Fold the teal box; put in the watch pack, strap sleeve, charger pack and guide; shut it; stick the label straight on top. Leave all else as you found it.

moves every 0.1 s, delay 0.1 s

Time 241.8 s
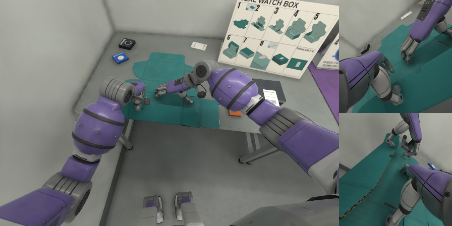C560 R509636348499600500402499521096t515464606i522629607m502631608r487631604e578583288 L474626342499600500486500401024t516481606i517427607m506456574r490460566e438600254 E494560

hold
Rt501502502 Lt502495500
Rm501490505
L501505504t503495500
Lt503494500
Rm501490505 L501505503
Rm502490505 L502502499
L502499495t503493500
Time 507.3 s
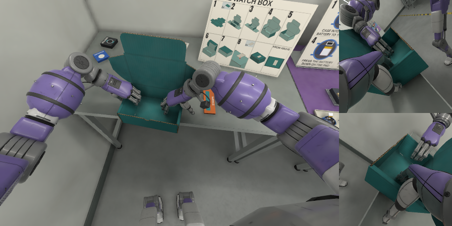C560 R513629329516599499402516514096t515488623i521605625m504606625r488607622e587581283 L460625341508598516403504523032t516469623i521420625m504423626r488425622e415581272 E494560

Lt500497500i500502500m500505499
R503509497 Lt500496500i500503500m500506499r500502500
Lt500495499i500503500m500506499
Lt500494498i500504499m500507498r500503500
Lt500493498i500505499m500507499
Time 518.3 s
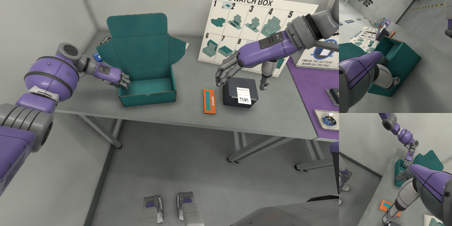C560 R555575319503600498402503521096t515488623i521605625m504607626r488607622e621549265 L448626362514596523401511513002t518453621i520434625m504437625r488439620e421572286 E494560

R500501501500500500500
hold
Lt496481489
L500500500500500500500
hold
R500500500
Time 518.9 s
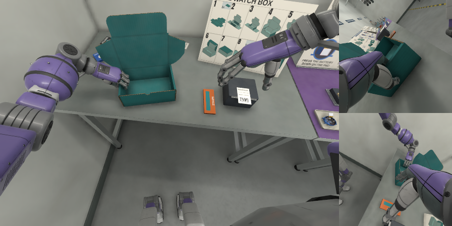C560 R555575319503600498402503521096t515488623i521605625m504607626r488607622e622548264 L448626362514596523401511512002t517453621i520434625m504437625r488439620e421571286 E494560

hold
Lt497483492i500512497m500510496
Lt498493497i500505499m500504499r500501500
Lt500501500i500499500m500499500r500499500
hold
Lt500501500i500498500m500498500r500498500
Lt499502500i500498500m500498500r500497500
Lt499505500i500495500m500495500r500495500
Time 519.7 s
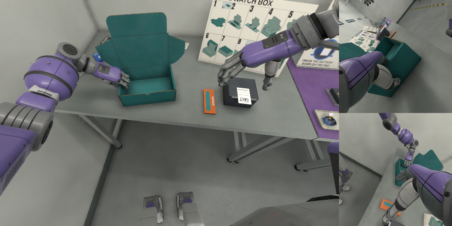C560 R555575319503600498402503521096t515488623i521605625m504607626r488607622e622548263 L448626362514596523401511512007t518456622i520432625m504435625r488437620e421571286 E494560

Lt498521502i500488500m500490500r500489501
Lt498527502i500484500m500485500r500487502
Lt499528502i500482500m500483500r500485502
Lt499524501i500483500m500482500r500483501
Lt500521500i501483500m500482500r500483500
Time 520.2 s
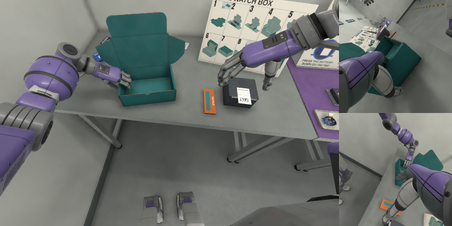C560 R555575319503600498402503521096t515488623i521605625m504607626r488607622e622548263 L448626362514596523401511512054t515484624i520412625m504417625r488421622e421571286 E494560

Lt500517501i500487500m500482500r500481499
Lt500518499m500485500r500482500
Lt500512498i500496499r500488500
Lt500507498r500493500
hold
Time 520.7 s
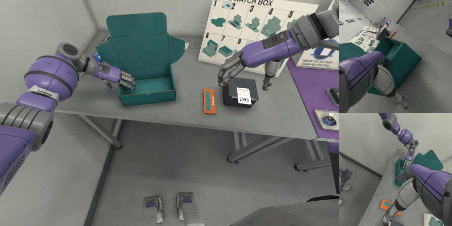C560 R555575319503600498402503521096t515488623i521605625m504607626r488607622e622548263 L448626362514596523401511512096t515510624i521397625m504394626r488395622e421571286 E494560

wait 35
L500499500
L501490498
L501477496
L501469495
R500500500 L501467495
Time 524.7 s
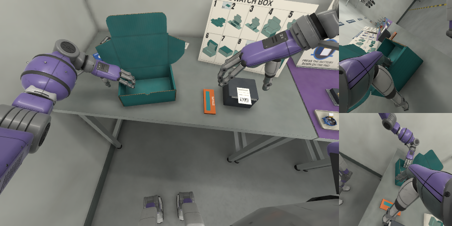C560 R555575319503600498402503521096t515488623i521605625m504607626r488607622e622548263 L448621361514596523401511512096t515512623i521395624m504394625r488393622e419571285 E494560

L501468495500500500500
L501468494
L495477494499496500500
L489489496497492501500
L485496497496489501500
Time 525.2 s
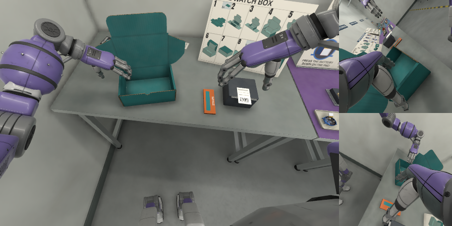C560 R555575319503600498402503521096t515488623i521605625m504607626r488607622e622548264 L447604358512597523401510508096t515512623i521395624m504394625r488393622e412570281 E494560

L484497497495489501500
L483497497495489501500
L483496497496488501500
L483496497496489502500
L482497496496489502500
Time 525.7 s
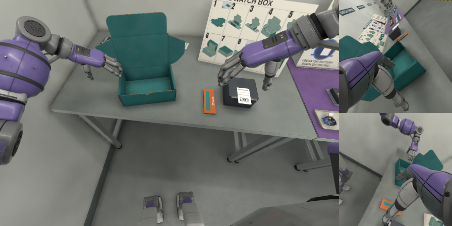C560 R555575319503600498402503521096t515488623i521605625m504607626r488607622e622548263 L438603356506598517401508486096t515512623i521395624m504394625r488393622e407569277 E494560

L482497497496489501500
L483497497496489501500
L483496497496489501500
L483497497496489502500
L482497497496488502500
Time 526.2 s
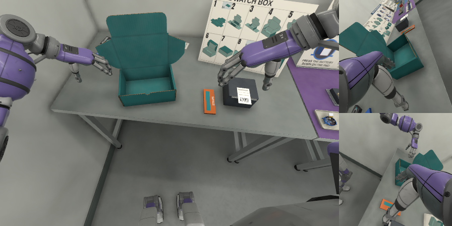C560 R555575319503600498402503521096t515488623i521605625m504607626r488607622e622548264 L428601354500600510406504466096t515512623i521395624m504394625r488393622e403568273 E494560

L483497497496488501500
L485498498498489501500
L487499499500489501500
L489499500500489501500
L490499501500488500500
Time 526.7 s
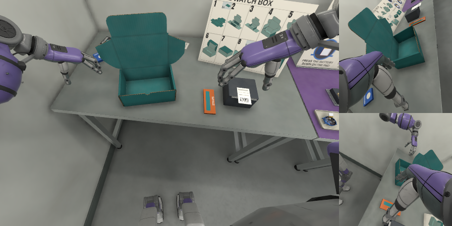C560 R555575319503600498402503521096t515488623i521605625m504607626r488607622e622548263 L420600353497600505416500446096t515512623i521395624m504394625r488393622e399567269 E494560

L490499501501488500500
L490499501501489501500
L490499501501489501500
L490499502501488500500
L489499502500488500500
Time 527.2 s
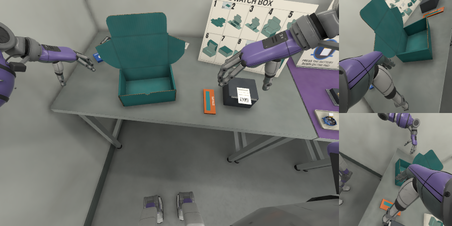C560 R555575319503600498402503521096t515488623i521605625m504607626r488607622e622548264 L415599354495600505429500429096t515512623i521395624m504394625r488393622e397568265 E494560

L489500501500489501500
L490499501501489501500
L490499501501488501500
L489499501500488501500
L490500502500489500500
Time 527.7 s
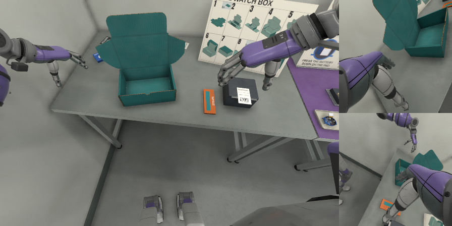C560 R555575319503600498402503521096t515488623i521605625m504607626r488607622e622548264 L409599355493600505445500417096t515512623i521395624m504394625r488393622e396568263 E494560

L491500505501489500500
L493499508501489500500
L494499511500488500500
L494500512500488500500
L494500512500489501500
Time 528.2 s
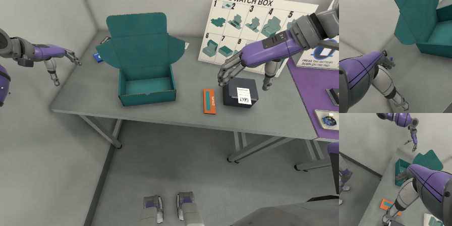C560 R555575319503600498402503521096t515488623i521605625m504607626r488607622e622548264 L404598359492600503466500406096t515512623i521395624m504394625r488393622e397568264 E494560

L494501511500489501500
L495500511500488500500
L495500510500489500500
L496499507500492500500
hold
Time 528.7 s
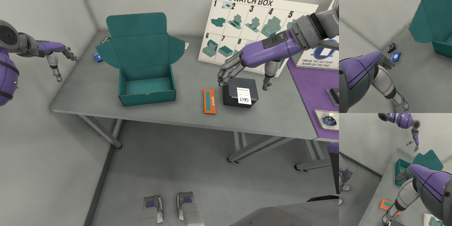C560 R555575319503600498402503521096t515488623i521605625m504607626r488607622e622548264 L402598364491600501485500401096t515512623i521395624m504394625r488393622e400568268 E494560

hold
hold
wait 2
L500500499
hold
hold
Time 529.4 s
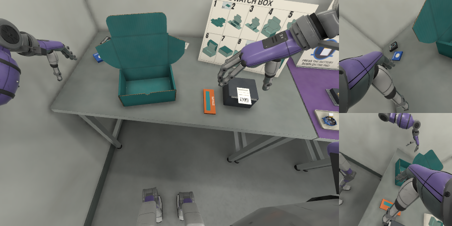C560 R555575319503600498402503521096t515488623i521605625m504607626r488607622e622548263 L401598365491600501488500401096t515512623i521395624m504394625r488393622e400568269 E494560

hold
B502501499
B509503494
B521508487
B535512480
B545516473
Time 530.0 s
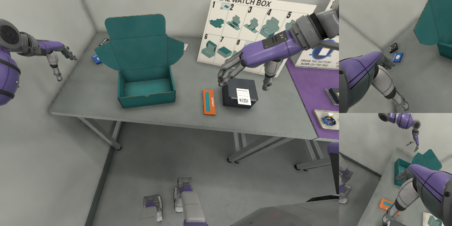C560 R555575319503600499402503521096t515488623i521605625m504607626r488607622e621548265 L401598365491600502488500401096t515512623i521395624m504394625r488393622e399568270 E494560

B553518468
B558520465
B559520465
B559520465
B554518468
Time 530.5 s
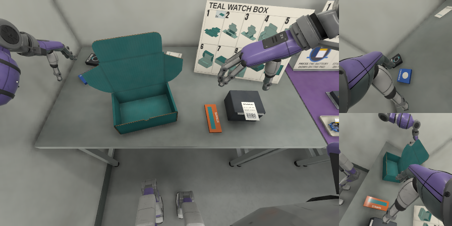C560 R555575319503600498402503521096t515488623i521605625m504607626r488607622e621548265 L401598365491600501488500401096t515512623i521395624m504394625r488393622e399568273 E494560

B545516473
B535512478
B524508485
B512504493
hold
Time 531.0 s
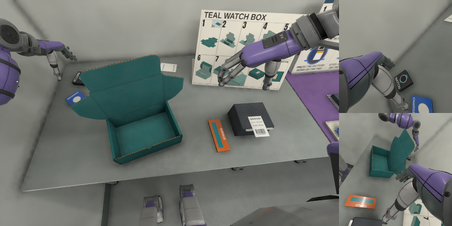C560 R555575319503600498402503521096t515488623i521605625m504607626r488607622e622548263 L401599364491600501488500401096t515512623i521395624m504394625r488393622e400568268 E494560

hold
hold
hold
hold
hold
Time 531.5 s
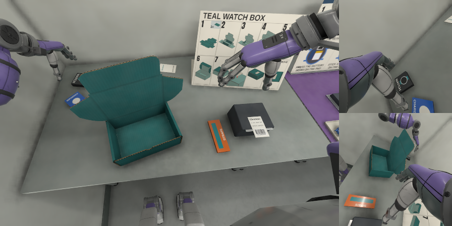C560 R555575319503600498402503521096t515488623i521605625m504607626r488607622e622548264 L401598364491600501488500401096t515512623i521395624m504394625r488393622e400568269 E494560

hold
L498508506t500496501i500501500m500501500r500501500
L496517514t500495502m500501500r500504500
L494522517t500490503i500504501m500502500
L493520516t500499501i500502501m500504500
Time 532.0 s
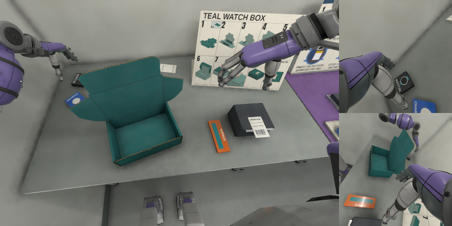C560 R555575319503600498402503521096t515488623i521605625m504607626r488607622e622548264 L400603368492600501488500401096t515508624i521396624m504395625r488396622e403569272 E494560

L492520516500500499500i500502501
L492519516
L493519517
L494520516501500500500
L496525510
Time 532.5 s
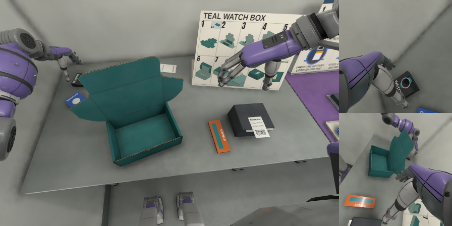C560 R555575319503600498402503521096t515488623i521605625m504607626r488607622e622548263 L396614377493600500487499401095t515508624i521398625m504398625r488397622e410566282 E494560

L498531503
L500530500
L500525500
L500519501
L500513500
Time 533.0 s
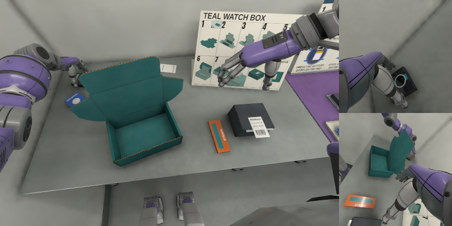C560 R555575319503600498402503521096t515488623i521605625m504607626r488607622e622548264 L396627379493600501487500401095t515508624i521398626m504398625r488397622e414567285 E494560

L500507500
hold
L500500500
hold
Lt500497500m500502500r500502500
Lt500495500i500503500m500505500r500504500
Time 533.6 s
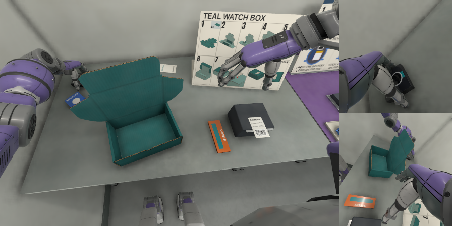C560 R555575319503600498402503521096t515488623i521605625m504607626r488607622e622548263 L396631379493600501487500401095t515508624i521398626m504398625r488397622e416567286 E494560

Lt500495500r500504500
Lt500495500i500504500m500505500r500504500
Lt500495500i500503500m500505500r500504500
Lt500495500i500504500m500505500r500504500
Lt500495500i500503500m500505500r500504500
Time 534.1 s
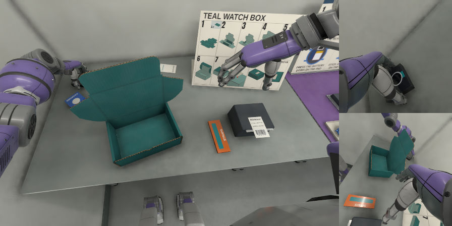C560 R555575319503600498402503521096t515488623i521605625m504607626r488607622e622548263 L396631379493600501487500401082t515501624i521403626m504405625r488403622e416567286 E494560

Lt500495500i500503500m500505500r500504500
Lt500495500i500503500m500505500r500504500
Lt500501500i500503500m500501500r500505500
Li500503500r500505500
Li500503500r500505500
Li500503500r500499500
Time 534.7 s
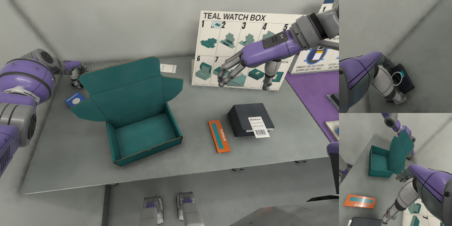C560 R555575319503600498402503521096t515488623i521605625m504607626r488607622e622548264 L396631379493600501487500401074t516498624i521409626m504410625r488411622e416567286 E494560

Li500503500m500499500
Li500499500
Lt500493501i500502500m500502500r500501500
Lt500486500i500506500m500505499
Lt500480500i500509500m500506499r500502500
L500497500i500509500r500502500
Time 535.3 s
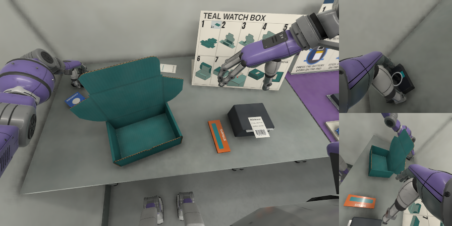C560 R555575319503600498402503521096t515488623i521605625m504607626r488607622e622548264 L396631379493600501487500401070t516496625i521411626m504411625r488410622e416567286 E494560

L500493500i500511500m500506500r500503500
L500486500
L500482500
L500487500i500510500
hold
